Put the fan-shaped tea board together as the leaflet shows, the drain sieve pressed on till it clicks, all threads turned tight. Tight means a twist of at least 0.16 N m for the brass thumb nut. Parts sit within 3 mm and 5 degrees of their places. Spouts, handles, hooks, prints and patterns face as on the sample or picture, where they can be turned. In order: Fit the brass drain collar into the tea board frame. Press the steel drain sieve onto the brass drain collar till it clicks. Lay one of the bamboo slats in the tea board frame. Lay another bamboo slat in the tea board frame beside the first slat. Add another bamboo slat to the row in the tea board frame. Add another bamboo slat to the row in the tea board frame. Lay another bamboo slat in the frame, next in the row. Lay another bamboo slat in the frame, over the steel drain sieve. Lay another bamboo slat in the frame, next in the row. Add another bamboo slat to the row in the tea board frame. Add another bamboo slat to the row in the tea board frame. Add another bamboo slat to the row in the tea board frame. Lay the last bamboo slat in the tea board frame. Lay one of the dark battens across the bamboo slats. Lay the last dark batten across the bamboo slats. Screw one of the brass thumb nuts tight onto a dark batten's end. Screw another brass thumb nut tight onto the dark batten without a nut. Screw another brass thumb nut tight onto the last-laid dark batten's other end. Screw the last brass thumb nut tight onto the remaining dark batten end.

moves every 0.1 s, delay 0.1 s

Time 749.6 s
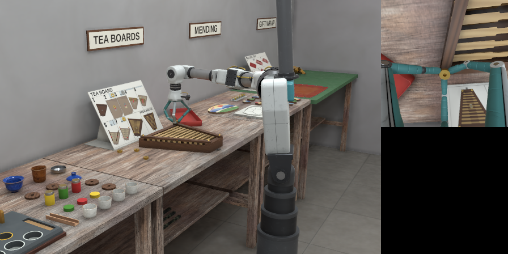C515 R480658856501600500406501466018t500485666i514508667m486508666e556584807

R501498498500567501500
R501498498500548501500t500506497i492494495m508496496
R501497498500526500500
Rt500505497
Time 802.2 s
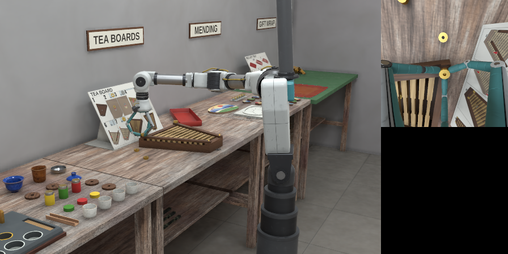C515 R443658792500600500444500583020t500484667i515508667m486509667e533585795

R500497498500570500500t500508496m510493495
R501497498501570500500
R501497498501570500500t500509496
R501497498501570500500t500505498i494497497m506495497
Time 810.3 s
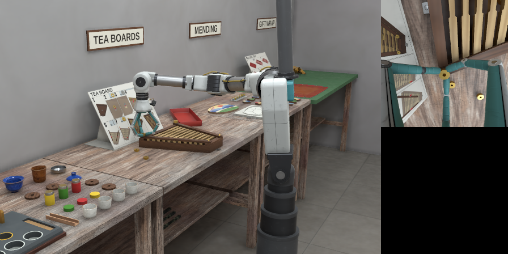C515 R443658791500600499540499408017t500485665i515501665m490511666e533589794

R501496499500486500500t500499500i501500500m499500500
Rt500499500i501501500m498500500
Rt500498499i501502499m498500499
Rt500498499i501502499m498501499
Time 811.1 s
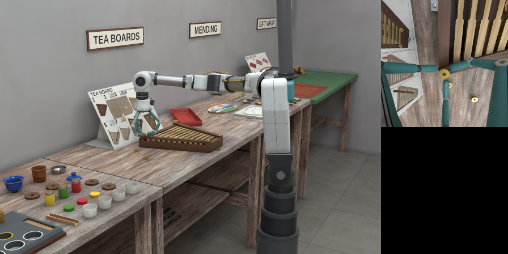C515 R443657791500600499552499414037t500474666i523510666m480514666e533588794

R500490498t500500501i500502501
R499483495500498501500
R493480479501489501500
R488485463501479500500
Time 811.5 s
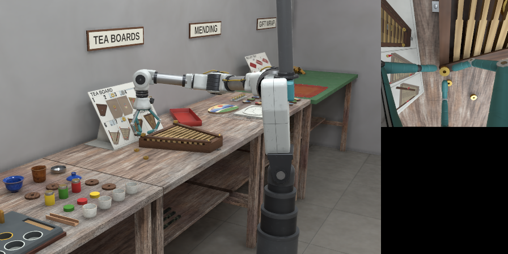C515 R443653790500600499555500416039t500474668i523513668m478514667e532587794

R484499453501471500500
R484514454501470500500
R489526466501478500500
R494531480
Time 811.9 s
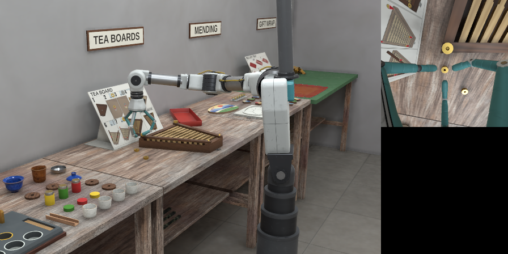C515 R438655777500600500576500435039t500474668i523513668m478514667e527587790

R498527491
R501521496
R501511498
hold
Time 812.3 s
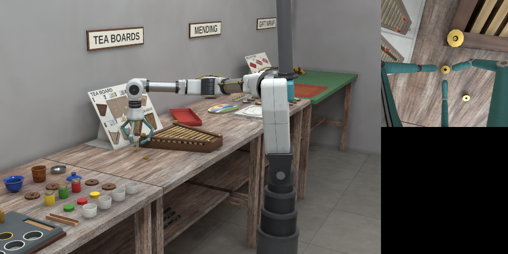C515 R437664774500600501580500440039t500474668i523513668m478514667e525591787

hold
hold
hold
R502504498
R502509498
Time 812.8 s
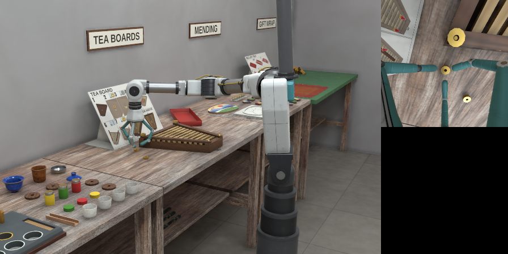C515 R437665773500600501580501440039t500474668i523513668m478514667e526592787

R502512498
R501512498
R500510499
R501508499
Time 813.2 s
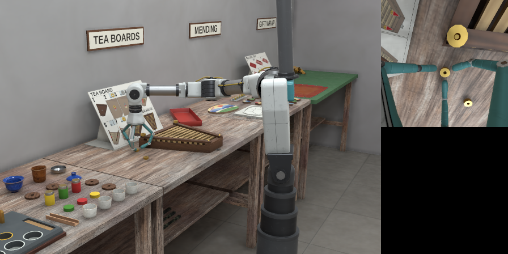C515 R437669773500600501580500440039t500474668i523513668m478514667e526594787

R501505499
hold
hold
hold
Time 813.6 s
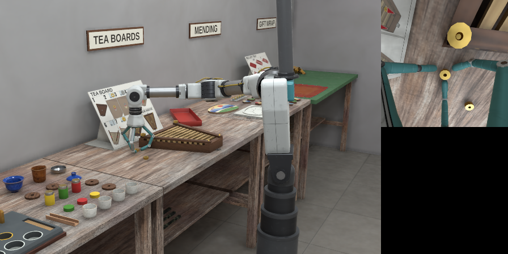C515 R437671773500600501580501440039t500474668i523513668m478514667e526595787

Rt500503500i497499500m502498500
Rt500509500i492496500m507495500
Rt500501499i498500499m501499499
Rt500504498i495497498m505497498
Rt500505500i497498500m503498500
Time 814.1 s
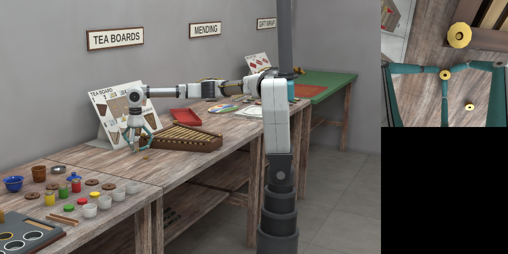C515 R437671773500600501580501440030t500478667i518511667m482511667e526595787

Rt500504501m503498501
Rt500503501i501501501m499500501
Rt500501499i498499499m502499499
Rt500503497i495497497m505498497
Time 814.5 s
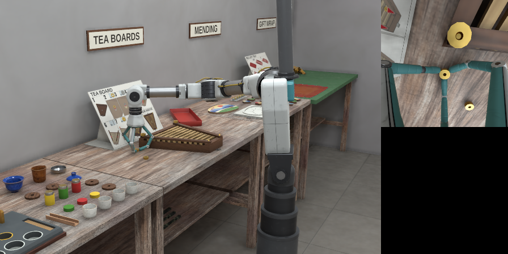C515 R437671773500600501580501440023t500484668i516509667m484509667e526595787

Rt500501498i496498498m504498498
Ri496498498m504498498
Rt500502499i495498498m505498498
Rt500503499m505497498
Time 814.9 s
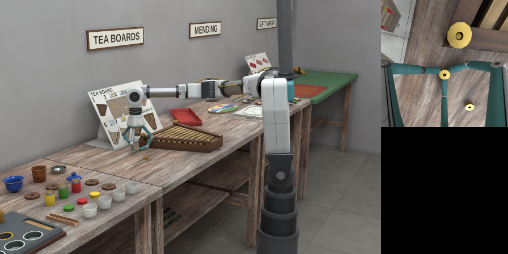C515 R437671773500600501580501440020t500484666i515508666m485508666e526595787

hold
Ri495498498
Rt500503498
Ri495497497m506497497
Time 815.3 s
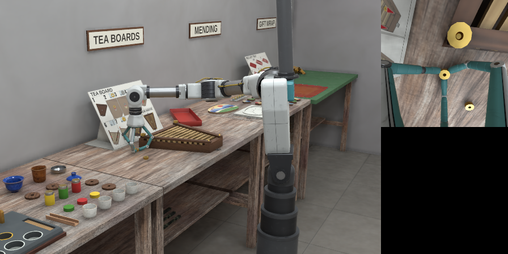C515 R437671773500600501580501440020t500484666i514508666m485508666e526595787

R501494499
R501486499
R501475499500492500500i494497497
R501465498500477500500t500504498m507497497
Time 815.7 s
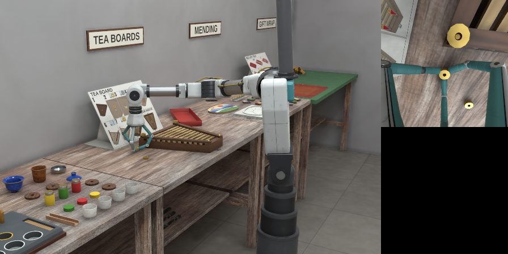C515 R437668773500600501581501442019t500484666i514508666m485508666e526593787

R504459498500463500500
R511458499500454500500
R520463500500451500500i493497496m507496496
R530471499500449499500m508496496
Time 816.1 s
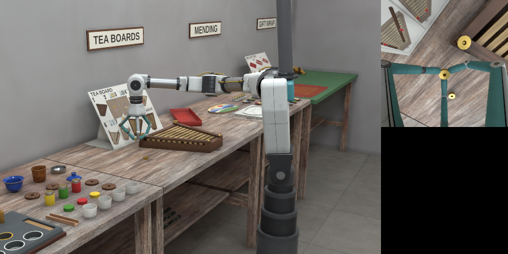C515 R439657773499600501597501478019t500484666i514508666m485508666e527589789

R537479499500449499500
R541485499500449499500
R543490499500449500500
R544493500500448500500
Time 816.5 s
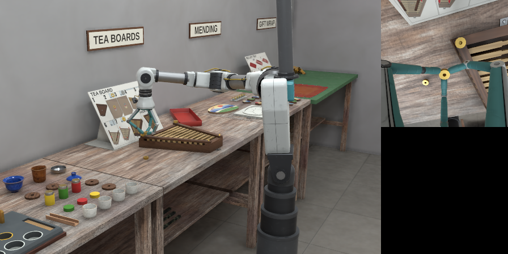C515 R451650773499600501593500536019t500484666i514508666m485507666e535586796

R544496499500448499500
R544497499500448499500
R544498499500449499500
R545499499500449499500
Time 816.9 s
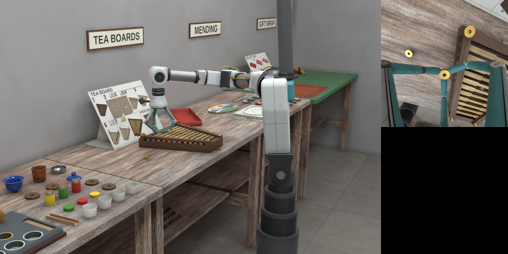C515 R465649774499600501556500583019t500484666i514508666m485507666e548585803

R545499499500449499500
R544499499500448499500
R544498499500448499500
R544498499500449499500
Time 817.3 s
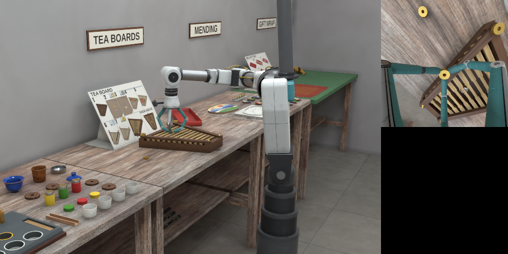C515 R480649774499600501500499600019t500484666i514508666m485507666e560583809

R545498499500449499500
R544498499500449499500
R544499499500448499500
R544499499500448499500
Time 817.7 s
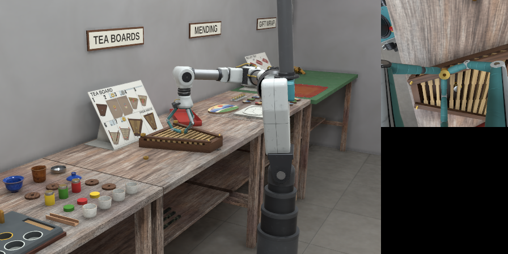C515 R496649775499600501438499578019t500484666i514508666m485507666e577580812

R544499500500449499500
R544498499500450499500
R543499499500459499500
R541498499500475499500
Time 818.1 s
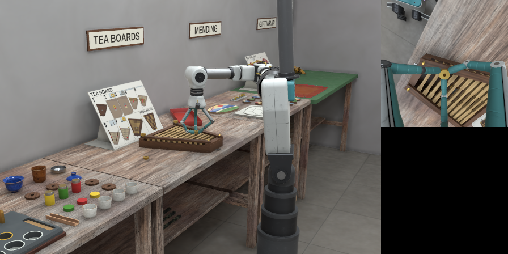C515 R509649775499600501407499538019t500484666i514508666m485507666e588578813

R534499499
R526499499
R517499498
hold
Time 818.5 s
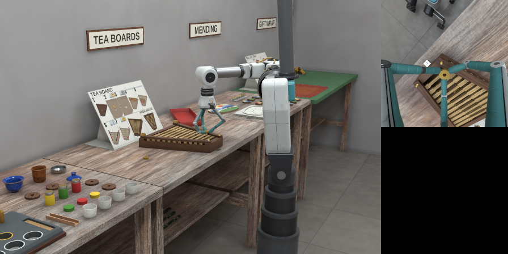C515 R520649775500600501403499523019t500484666i514508666m485507666e600574813

hold
R501498499t500504499i493496496m508495495
hold
hold
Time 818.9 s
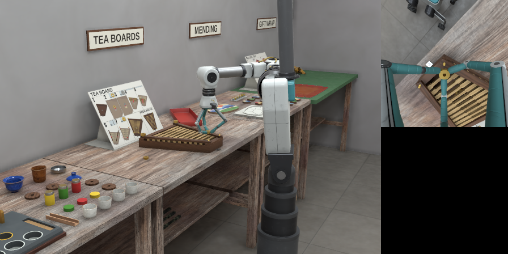C515 R522649775500600500403500523019t500484666i514508666m485507666e602573812

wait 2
R500499499500499500500
R501500498
R502506495
R503512492
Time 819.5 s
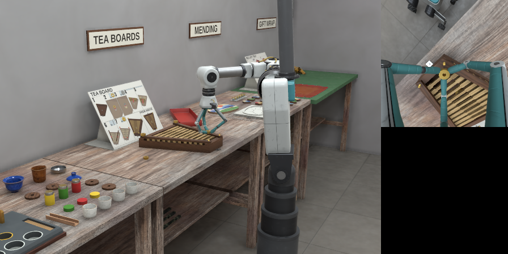C515 R521649775500600500403500523019t500484666i514507666m485507666e602573812

R503515492
R502515493500501500500
R501512496
R501509497
